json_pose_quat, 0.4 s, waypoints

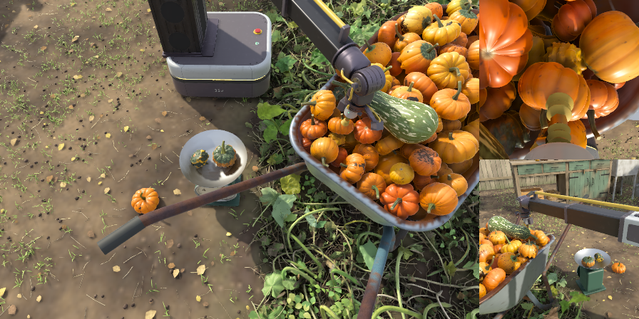R 503 -843 591, -6 3 -100, -70 -72 2, 0. Camera 244 -1461 1393, -7 51 -86, 100 6 -4
{"arm": {"position": [0.503, -0.843, 0.591], "rotation": [0.003, -0.925, 0.377, 0.034], "gripper": 0.000}}

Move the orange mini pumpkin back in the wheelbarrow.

{"arm": {"position": [0.506, -0.866, 0.622], "rotation": [-0.052, -0.951, 0.304, -0.028]}}
